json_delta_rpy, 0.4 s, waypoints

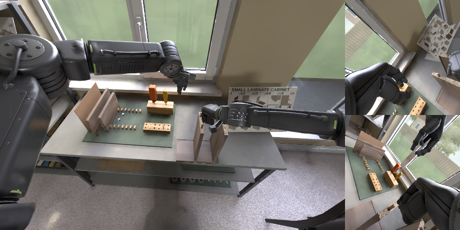R 550 -102 1075, 16 9 -98, 86 48 19, 0, tips 18 37 68, 14 41 105, 5 37 63, -9 34 55, -19 32 50. L 620 2 1181, 0 0 -100, -94 34 0, 18, tips 12 -24 105, 20 -55 105, 6 -54 106, -8 -34 55, -18 -33 50. Base. Head 4 47. Camera 134 4 1551, 68 5 -73, 7 -100 0

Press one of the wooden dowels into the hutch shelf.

{"right": {"position": {"x": 1.1, "y": 0.9, "z": -4.9}, "rotation": {"roll": 0.9, "pitch": -0.9, "yaw": 1.3}, "thumb": {"thumb_x": -0.1, "thumb_y": 0.4, "thumb_z": 0.0}, "index": {"index_x": -0.1, "index_y": 0.2, "index_z": 0.0}, "middle": {"middle_x": 0.1, "middle_y": -0.4, "middle_z": 0.4}, "ring": {"ring_x": 0.0, "ring_y": -0.2, "ring_z": 0.4}, "little": {"little_x": 0.3, "little_y": 0.1, "little_z": 0.4}}, "left": {"position": {"x": 0.1, "y": 0.3, "z": -0.1}, "thumb": {"thumb_x": 0.1, "thumb_y": -0.2, "thumb_z": 0.0}, "index": {"index_x": 0.0, "index_y": 0.6, "index_z": 0.0}, "middle": {"middle_x": 0.0, "middle_y": -0.1, "middle_z": 0.0}, "ring": {"ring_x": 0.0, "ring_y": 0.0, "ring_z": -0.6}, "little": {"little_x": -0.7, "little_y": -0.1, "little_z": -0.6}}}
